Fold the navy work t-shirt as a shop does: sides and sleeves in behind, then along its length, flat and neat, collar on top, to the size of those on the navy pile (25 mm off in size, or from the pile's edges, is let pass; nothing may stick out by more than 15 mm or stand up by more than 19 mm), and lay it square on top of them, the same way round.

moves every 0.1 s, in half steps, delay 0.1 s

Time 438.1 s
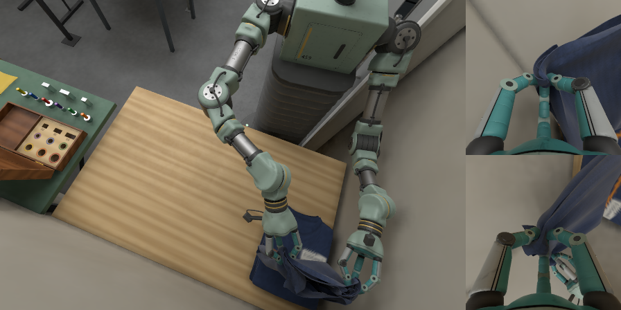C570 R554659227519549415583538541006t500486646i509505644m493506644e506633338 L600658209456498410410497544006t500512645i509493645m492497643e645685325

R532496499 L534498501490488505500
R527494526500500500500 L527496526492494504500
R527496556503500499500 L525498555490496503500
R530496578505500498500 L528496578488498504500e504556554
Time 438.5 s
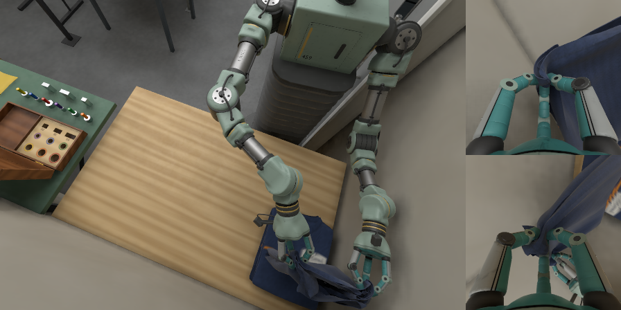C570 R560659227520549415582539542006t500486646i508505644m493506644e507633337 L606659209462492408408496539006t500512645i509493645m492497643e645689329

R529496582505500498500 L529496582488500504500e503556558
R521496560 L521496562
R510498533
hold
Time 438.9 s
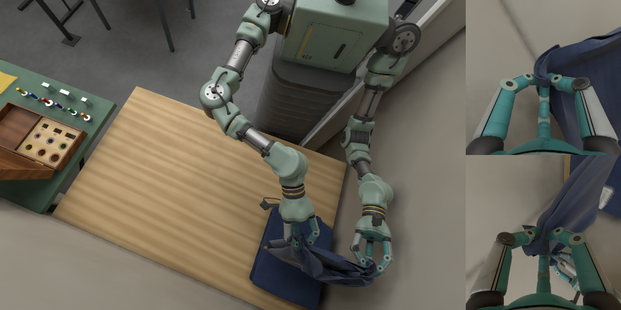C570 R564658239521550416583537542006t500486646i509505644m493506644e503633339 L611658221462486408408497539006t500512645i509493645m492497643e646697338

hold
hold
hold
hold
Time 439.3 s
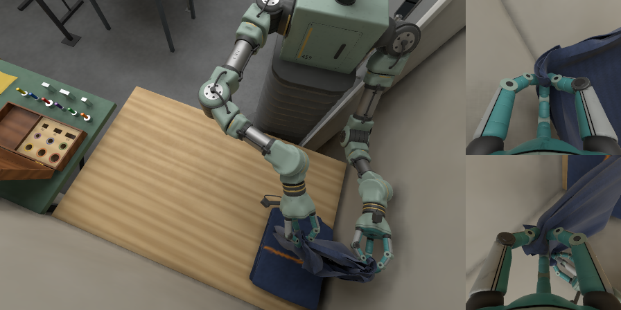C570 R564659239521551416583537543006t500486646i509505644m493506644e503633339 L611659221462486409408497539006t500512645i509493645m492497643e646697338

R500494506
R498494506 L498494506
R498496506
hold
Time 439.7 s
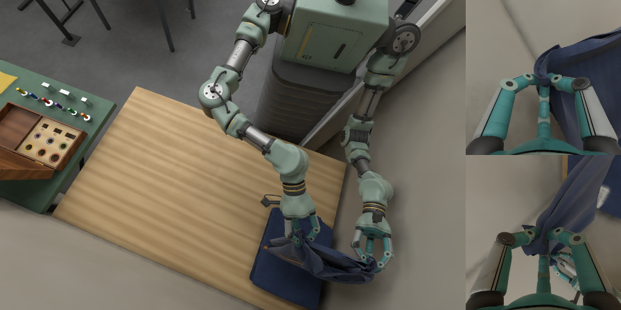C570 R564658240521551416583537543006t500486646i509505644m493506644e503632339 L611658221462486409408497539006t500512645i509493645m492497643e646697338

hold
L499494504
hold
hold
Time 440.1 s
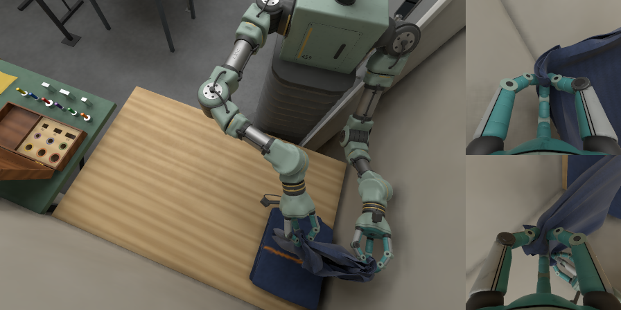C570 R564658240521551416583537543006t500486646i509505644m493506644e502632339 L610658221462486409408497539006t500512645i509493645m492497643e646697338

hold
hold
hold
hold
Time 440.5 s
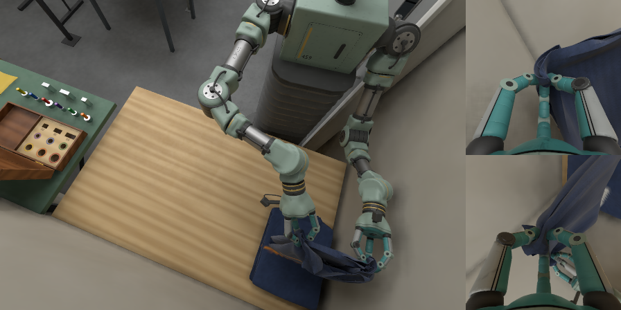C570 R564658240521551416583537543006t500486646i509505644m493506644e502632339 L610658222462486409408497539006t500512645i509493645m492497643e646697338

hold
hold
hold
hold
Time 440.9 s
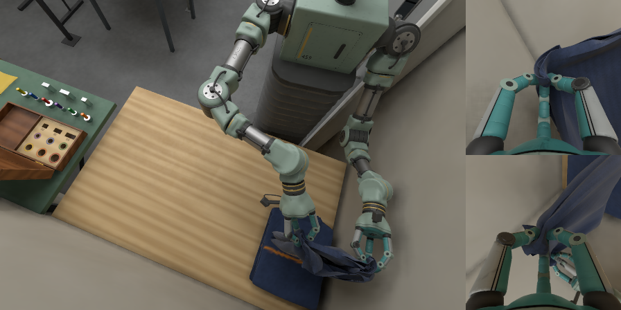C570 R564658240521551416583537543006t500486646i509505644m493506644e502632339 L610658222462486409408497539006t500512645i509493645m492497643e646697338

hold
hold
hold
hold
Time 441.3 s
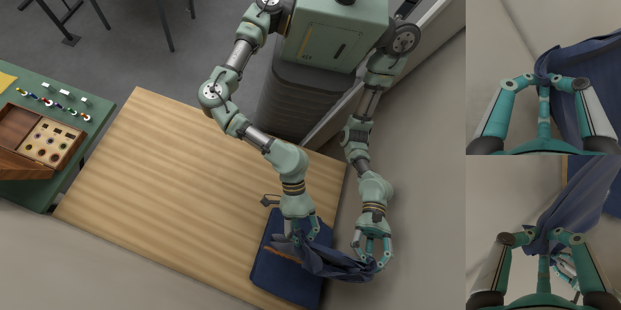C570 R564658240521551416583537543006t500486646i509505644m493506644e502632339 L610658222462486409408497539006t500512645i509493645m492497643e646697338

hold
hold
hold
hold
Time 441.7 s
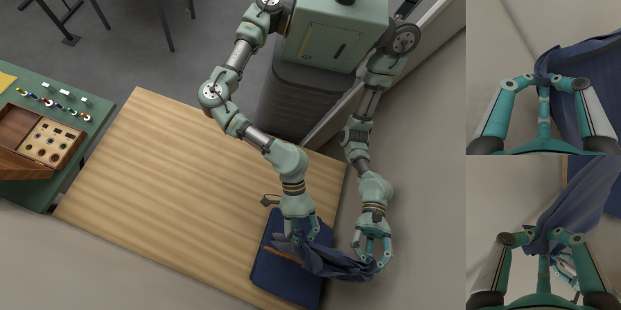C570 R564658240521551416583537543006t500486646i509505644m493506644e502632339 L610658222462486409408497539006t500512645i509493645m492497643e646697338

hold
R482496455490504505500 L479496450508498496500
R465498405482508509500 L460494395517498495500
R454500376476510513500e576518469 L446492363522498493500
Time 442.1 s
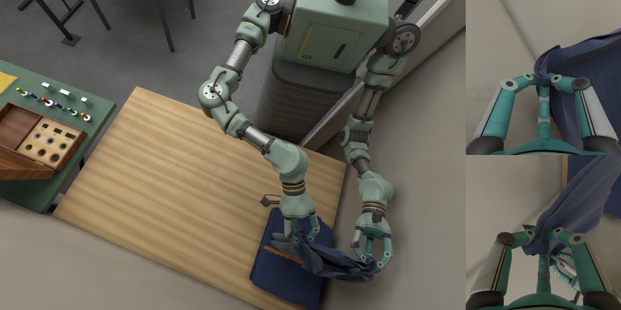C570 R563658236519549415583539541006t500486646i508505644m493506644e505634338 L609658218462488408408497538006t500512645i509493645m492497643e643692332

R458502388479510512500 L452496375520500492500
R466498410480510510500 L461498400518500491500
R472496429482510509500 L467494419515502493500
R476502441485510507500 L473500431513502494500
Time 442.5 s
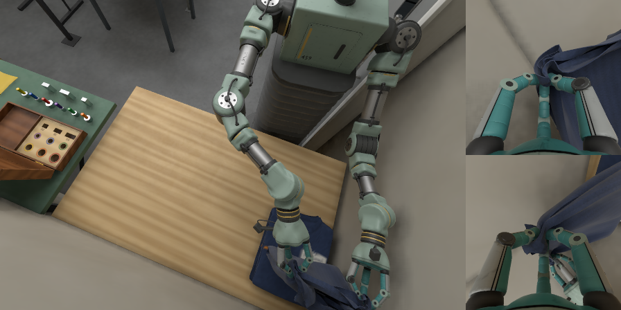C570 R556659217512540409582548532006t500486646i508505644m492506644e517636333 L601659196462500407408496538006t500512645i509493645m492497643e638673317

R484534461 L482530454513500494500
R491576482500502500500 L496572480515498493500
R501620509513498492500 L507620511515498493500
R507642530525494483500 L513640536513500494500
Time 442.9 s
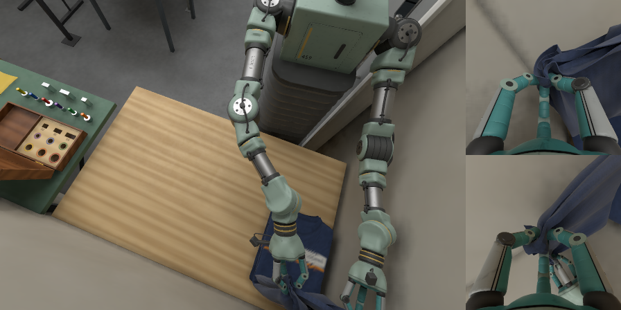C570 R553666209508537407582551528006t500486646i508505644m492506644e527642332 L598666188462508408408497538006t500512645i509493645m492497643e638661311

R515626550530494481500 L516628557
R518596559529494485500e486530510 L521598569
R516558557523496489500e478514509 L520558564
R511532540 L511528546
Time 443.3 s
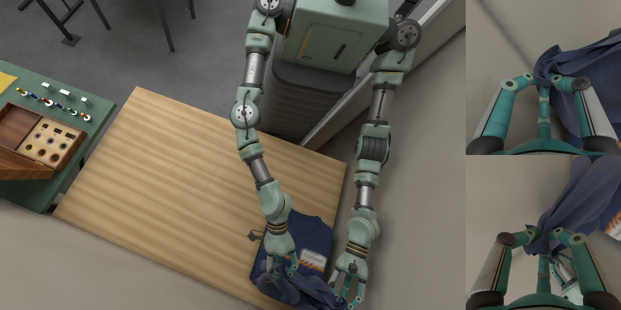C570 R556688217516551416585536538006t500486646i509505644m493506644e524648334 L601689196462513409408497538006t500512645i509493645m492497643e642676319

L504506525500500500500
hold
hold
R500496506
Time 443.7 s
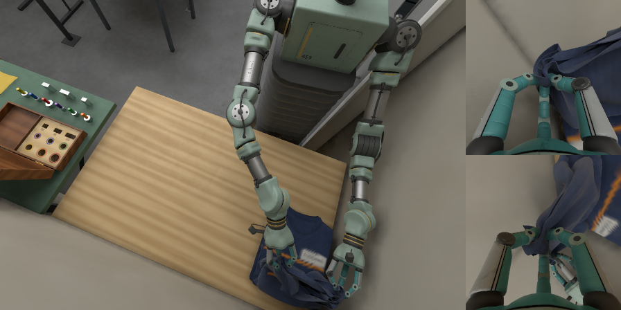C570 R557691219517553417585534539006t500486646i509505644m493506644e523648334 L602690198462513409408497538006t500512645i509493645m492497643e642679321

hold
hold
R499494510 L499492510
L499492510
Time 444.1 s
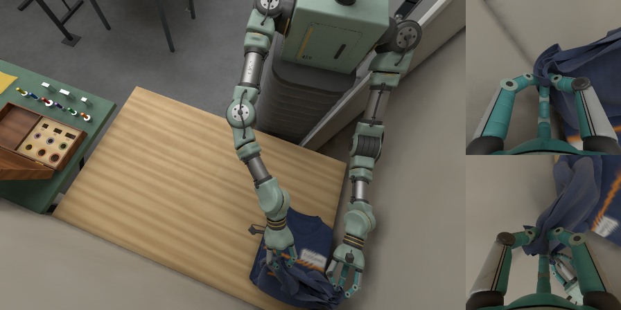C570 R557690219517553417585534539006t500486646i509505644m493506644e523648334 L602690198462513409408497538006t500512645i509493645m492497643e642679321

L499492510
hold
hold
hold
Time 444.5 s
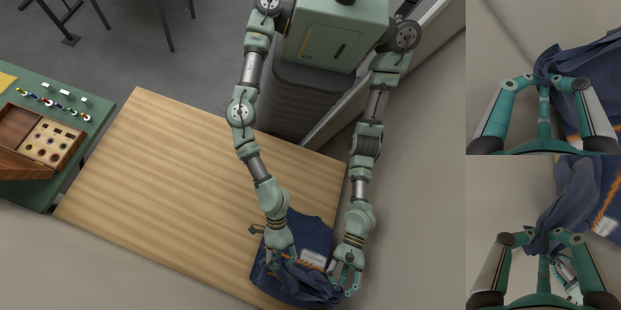C570 R556690219517553417585534539006t500486646i509505644m493506644e523648334 L602690198462514409408497538006t500512645i509493645m492497643e642680322

R502496513 L500494513
R504498518 L502496518
R508502530503498499500 L507500530503500499500
R511508540 L511504542
